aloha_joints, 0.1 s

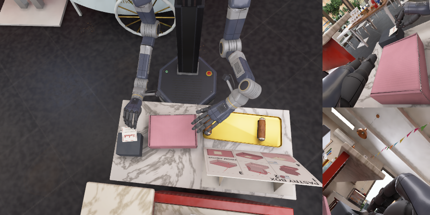R joints -27 4 34 63 -6 35 3, 599 -231 98, 90 -7 -44, 44 -3 90, 0, tips 15 42 124, 21 53 126, 4 53 125, -12 48 121, -27 50 110. L joints 3 27 7 83 39 -86 -59, 546 137 151, 12 -16 -98, -57 80 -20, 30, tips 56 -104 74, 27 -144 97, 5 -153 102, -18 -145 98, -40 -123 85. Torso joints 708. Base. Camera 866 39 1195, -32 -12 -94, -10 99 -10
[0.058, 0.468, 0.131, 1.457, 0.688, -1.506, -1.035, 0.31, 0.056, -0.104, 0.074, 0.027, -0.144, 0.097, 0.005, -0.153, 0.102, -0.018, -0.145, 0.098, -0.040, -0.123, 0.085, -0.469, 0.073, 0.595, 1.104, -0.100, 0.602, 0.050, 0.00, 0.015, 0.042, 0.124, 0.021, 0.053, 0.126, 0.004, 0.053, 0.125, -0.012, 0.048, 0.121, -0.027, 0.050, 0.110, 0.708, 0.000, 0.000, 0.000]

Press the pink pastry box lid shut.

[0.058, 0.468, 0.131, 1.457, 0.688, -1.505, -1.035, 0.31, 0.056, -0.104, 0.074, 0.027, -0.144, 0.096, 0.004, -0.154, 0.101, -0.018, -0.145, 0.098, -0.040, -0.123, 0.085, -0.469, 0.073, 0.595, 1.104, -0.101, 0.602, 0.051, 0.00, 0.016, 0.053, 0.120, 0.021, 0.046, 0.122, 0.004, 0.050, 0.123, -0.012, 0.048, 0.121, -0.027, 0.050, 0.110, 0.708, 0.000, 0.000, 0.000]
